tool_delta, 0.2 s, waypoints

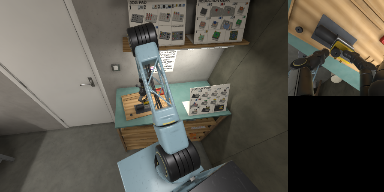R 5 884 729, 0 100 0, 66 0 75, 36, tips 0 -30 176, 30 124 157, 0 29 179, -30 124 158. Camera 1916, 0 75 66, 100 0 0

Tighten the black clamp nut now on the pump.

R499499499501500440499t500501500i500500500m500500500r500502499
